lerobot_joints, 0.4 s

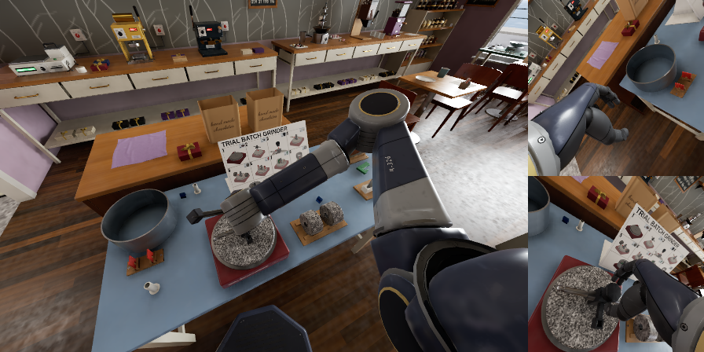R joints 12 101 -108 115 57 -82 113, 406 -7 201, 0 -1 -100, 100 -4 0, 46, tips 15 16 124, 24 77 125, 6 77 125, -10 39 66, -21 39 59. L joints 95 76 -57 68 90 -90 -45, 371 600 285, -2 -1 -100, -97 25 2, 52, tips 15 -14 125, 24 -80 125, 6 -80 125, -10 -40 66, -22 -39 60. Torso joints 631. Base. Camera 111 -15 692, 67 -15 -73, -21 -98 0
{"right_j1.pos": 11.8, "right_j2.pos": 101.3, "right_j3.pos": -107.8, "right_j4.pos": 115.2, "right_j5.pos": 56.7, "right_j6.pos": -81.7, "right_j7.pos": 112.7, "right_grip.pos": 47, "right_thumb_x.pos": 15.1, "right_thumb_y.pos": 16.2, "right_thumb_z.pos": 124.1, "right_index_x.pos": 23.6, "right_index_y.pos": 76.5, "right_index_z.pos": 124.9, "right_middle_x.pos": 6.1, "right_middle_y.pos": 77.0, "right_middle_z.pos": 125.2, "right_ring_x.pos": -9.6, "right_ring_y.pos": 39.4, "right_ring_z.pos": 65.5, "right_little_x.pos": -21.1, "right_little_y.pos": 39.3, "right_little_z.pos": 59.5, "left_j1.pos": 94.8, "left_j2.pos": 75.6, "left_j3.pos": -56.8, "left_j4.pos": 68.4, "left_j5.pos": 90.0, "left_j6.pos": -89.6, "left_j7.pos": -45.0, "left_grip.pos": 54, "left_thumb_x.pos": 15.4, "left_thumb_y.pos": -13.6, "left_thumb_z.pos": 124.5, "left_index_x.pos": 23.6, "left_index_y.pos": -80.2, "left_index_z.pos": 125.1, "left_middle_x.pos": 6.3, "left_middle_y.pos": -80.4, "left_middle_z.pos": 125.4, "left_ring_x.pos": -10.5, "left_ring_y.pos": -40.1, "left_ring_z.pos": 66.1, "left_little_x.pos": -21.6, "left_little_y.pos": -38.9, "left_little_z.pos": 60.2, "t1.pos": 631.1, "forward.pos": 0.0, "left.pos": 0.0, "turn_left.pos": 0.0}

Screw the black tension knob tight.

{"right_j1.pos": 28.8, "right_j2.pos": 106.3, "right_j3.pos": -111.1, "right_j4.pos": 117.3, "right_j5.pos": 58.4, "right_j6.pos": -41.5, "right_j7.pos": 65.3, "right_grip.pos": 47, "right_thumb_x.pos": 15.3, "right_thumb_y.pos": 16.5, "right_thumb_z.pos": 124.1, "right_index_x.pos": 23.6, "right_index_y.pos": 77.0, "right_index_z.pos": 124.9, "right_middle_x.pos": 6.0, "right_middle_y.pos": 76.9, "right_middle_z.pos": 125.1, "right_ring_x.pos": -9.6, "right_ring_y.pos": 40.5, "right_ring_z.pos": 65.6, "right_little_x.pos": -21.0, "right_little_y.pos": 39.2, "right_little_z.pos": 59.8, "left_j1.pos": 94.7, "left_j2.pos": 75.8, "left_j3.pos": -56.8, "left_j4.pos": 68.0, "left_j5.pos": 90.0, "left_j6.pos": -89.6, "left_j7.pos": -45.1, "left_grip.pos": 54, "left_thumb_x.pos": 15.4, "left_thumb_y.pos": -13.7, "left_thumb_z.pos": 124.5, "left_index_x.pos": 23.5, "left_index_y.pos": -80.0, "left_index_z.pos": 125.1, "left_middle_x.pos": 6.5, "left_middle_y.pos": -80.7, "left_middle_z.pos": 125.3, "left_ring_x.pos": -10.5, "left_ring_y.pos": -40.2, "left_ring_z.pos": 66.0, "left_little_x.pos": -21.1, "left_little_y.pos": -38.2, "left_little_z.pos": 59.7, "t1.pos": 630.0, "forward.pos": 0.0, "left.pos": 0.1, "turn_left.pos": 0.0}
